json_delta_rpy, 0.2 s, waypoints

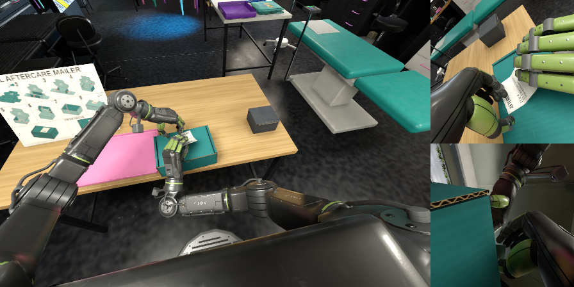R 470 35 931, 80 -58 -12, 39 36 85, 24, tips 15 28 124, 21 66 125, 4 66 125, -12 67 122, -27 69 109. L 539 72 915, 1 -4 -100, -22 98 -4, 33, tips 15 -22 124, 21 -71 125, 4 -71 125, -13 -72 122, -27 -74 109. Base. Head -11 54. Camera 95 -13 1430, 57 -12 -81, -20 -98 0

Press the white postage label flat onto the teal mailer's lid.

{"right": {"position": {"x": 0.1, "y": -0.1, "z": 0.0}, "rotation": {"roll": 0.0, "pitch": -0.1, "yaw": 0.7}, "grip": 0.24, "thumb": {"thumb_x": 0.1, "thumb_y": 1.0, "thumb_z": 0.1}, "index": {"index_x": 0.7, "index_y": 0.2, "index_z": -0.2}, "ring": {"ring_x": 0.0, "ring_y": 0.1, "ring_z": 0.0}, "little": {"little_x": -0.8, "little_y": -0.5, "little_z": -0.1}}, "left": {"position": {"x": -3.7, "y": 33.6, "z": 0.7}, "rotation": {"roll": 0.1, "pitch": -0.1, "yaw": 1.8}, "grip": 0.36, "index": {"index_x": 0.0, "index_y": -0.1, "index_z": 0.0}, "middle": {"middle_x": 0.0, "middle_y": -0.1, "middle_z": 0.3}, "little": {"little_x": 0.0, "little_y": 0.1, "little_z": 0.0}}, "base": {"forward": 0.0, "left": -0.3, "turn_left": 0.0}}
